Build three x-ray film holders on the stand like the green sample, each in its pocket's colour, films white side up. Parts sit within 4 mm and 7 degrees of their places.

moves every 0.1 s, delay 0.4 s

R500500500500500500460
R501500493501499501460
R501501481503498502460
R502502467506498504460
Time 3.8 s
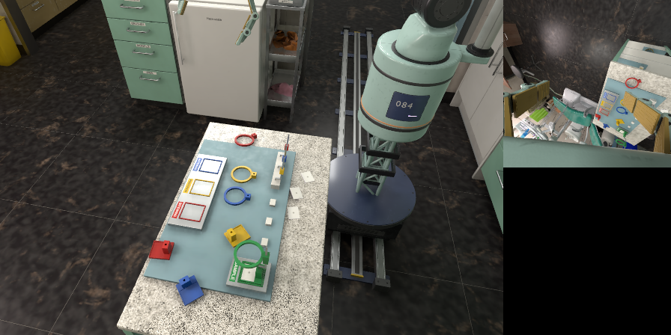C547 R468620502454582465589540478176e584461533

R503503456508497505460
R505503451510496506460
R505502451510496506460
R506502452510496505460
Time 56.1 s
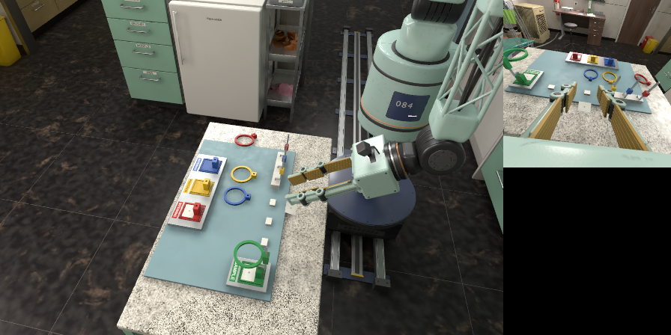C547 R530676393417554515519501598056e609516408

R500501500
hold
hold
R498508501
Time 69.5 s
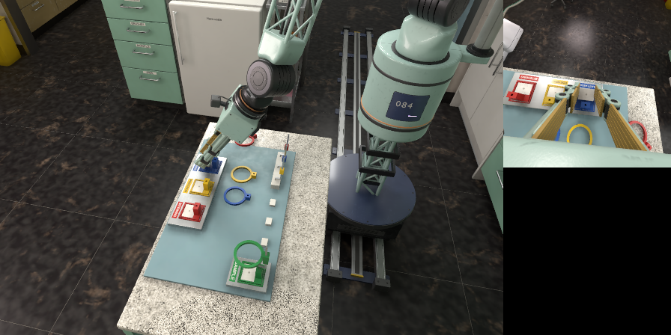C547 R465682431446584511521500598040e552506455

R501505500
R501503500
R500502500500501500510
hold
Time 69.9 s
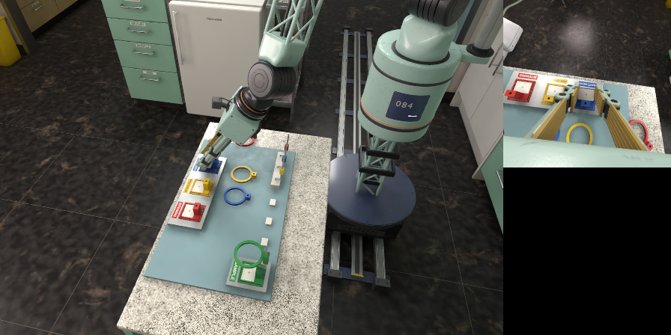C547 R466684431446584511521500598040e552507455

hold
hold
hold
hold
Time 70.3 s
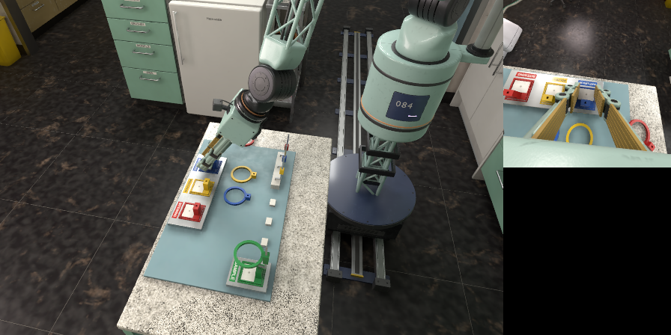C547 R466685431446584512521500598040e551508454

R503489499
R508477498500500501500
R520468495501500503500
R530468492502500505480
R539470490502500507500
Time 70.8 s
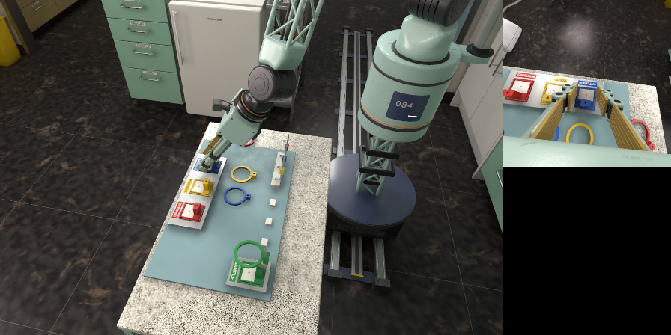C547 R466685431447584512521500598050e551508454

R545474489502500508500
R547480487503500509500
R549483487503501509500
R550487487503501509500
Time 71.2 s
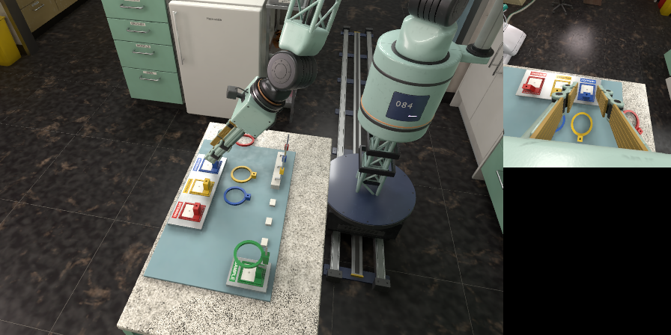C547 R476671428442580512521501598048e561499455

R550489487503501509500
R551492486503501508500
R551495486503501508500
R549501486503501508500
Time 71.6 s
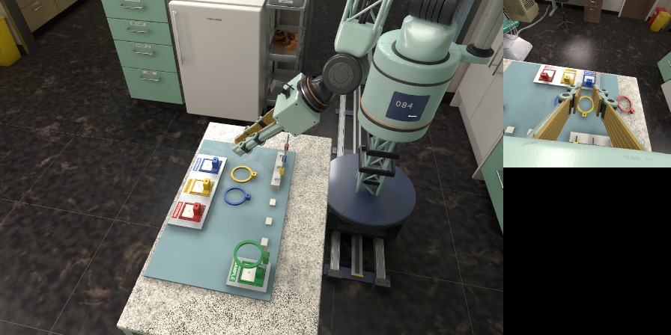C547 R496663423432572513520501598030e578492447

R545507487503501507500
R536515490502501506500
R525520493502501505500
R512523497502501503500
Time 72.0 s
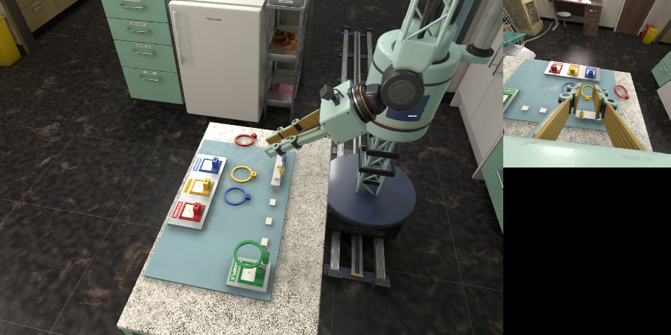C547 R517659417423562515520501598030e595493435

R502520500501501502500
R497514501
R496508500
hold
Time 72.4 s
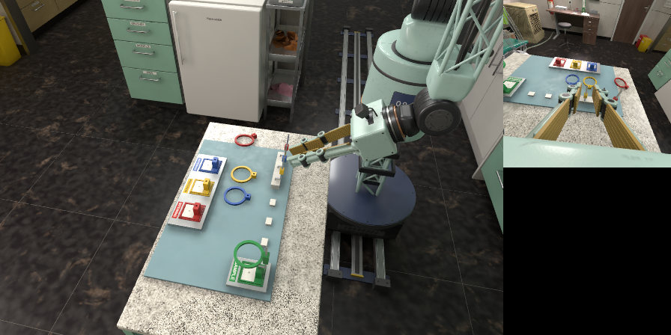C547 R531666413418555517520500598030e607501421

R499501500
hold
hold
R495506501
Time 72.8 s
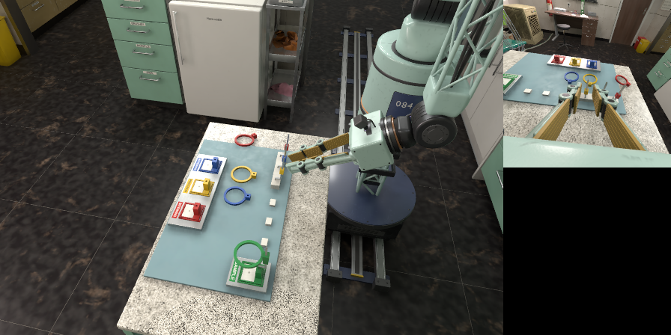C547 R530671413418554518521500598030e606509415

R490512502
R486517503
R486516503
R489512502
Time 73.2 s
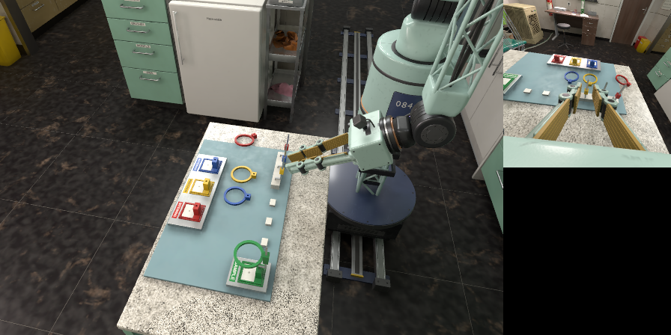C547 R530671413418554518521500598030e605509415

R494508502
R498502501
hold
R500500500
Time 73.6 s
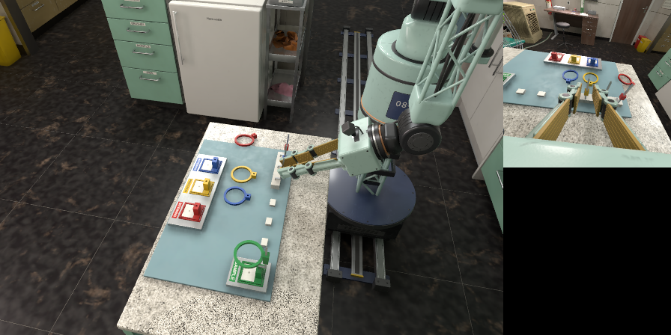C547 R524678414418554518522500598030e600514412

R500500500500499500470
hold
R500500501500500500500
hold
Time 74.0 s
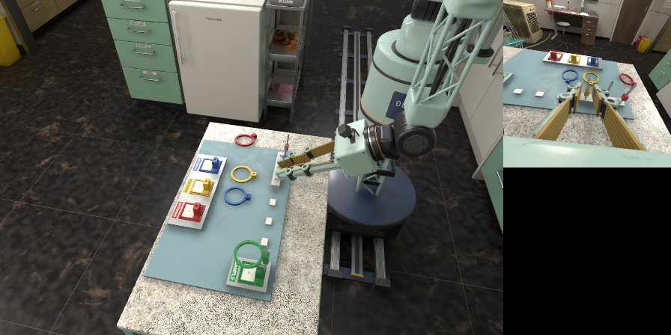C547 R523679414418554518521500598030e598516412

hold
hold
hold
hold
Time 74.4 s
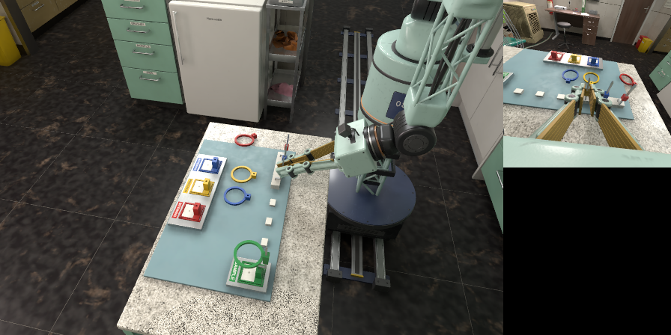C547 R523679414418554517520500598012e598516412

R501489500
R499478499
R489472498
R475474496500501499500
R461477494500501499500
R453479493499500499500
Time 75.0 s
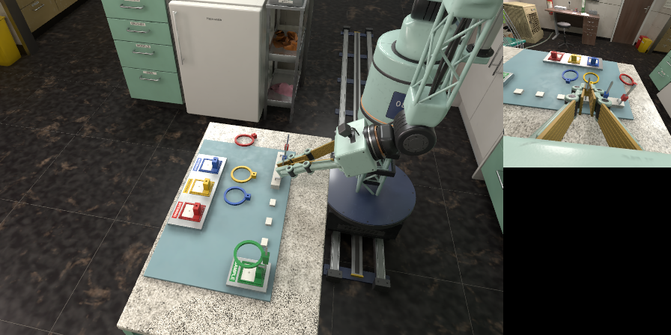C547 R523678415417554517521500598011e598515413

R447484492499499499500
R447487492
R448490492499499500500
R450493492
